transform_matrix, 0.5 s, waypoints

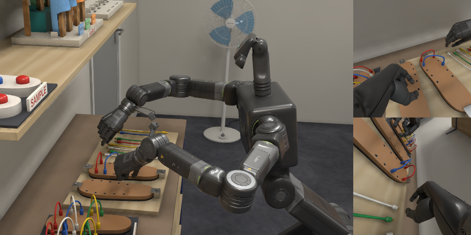R 635 -75 83, 47 -6 -88, 41 90 15, 10, tips 15 29 124, 15 64 126, 7 44 74, -10 40 66, -22 40 59. L 535 203 87, -7 -46 -88, -99 15 -1, 10, tips 15 -29 124, 15 -65 125, 6 -44 74, -10 -40 66, -21 -39 59. Base. Camera 469 1746 911, -6 -93 -37, -100 5 3
right matrix: -0.784 0.410 0.466 0.635 0.432 0.899 -0.064 -0.075 -0.446 0.151 -0.882 0.083; gripper: 0.010; thumb: 0.015 0.029 0.124; index: 0.015 0.064 0.126; middle: 0.007 0.044 0.074; ring: -0.010 0.040 0.066; little: -0.022 0.040 0.059
left matrix: -0.134 -0.989 -0.066 0.535 -0.873 0.149 -0.464 0.203 0.469 -0.005 -0.883 0.087; gripper: 0.010; thumb: 0.015 -0.029 0.124; index: 0.015 -0.065 0.125; middle: 0.006 -0.044 0.074; ring: -0.010 -0.040 0.066; little: -0.021 -0.039 0.059
base: 0.000 0.000 0.000

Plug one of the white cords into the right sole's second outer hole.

right matrix: -0.781 0.133 0.610 0.625 0.106 0.991 -0.081 -0.077 -0.615 0.001 -0.789 0.059; little: -0.021 0.039 0.059
left matrix: -0.135 -0.989 -0.065 0.535 -0.873 0.149 -0.465 0.203 0.469 -0.006 -0.883 0.087; index: 0.015 -0.064 0.125; middle: 0.006 -0.044 0.075
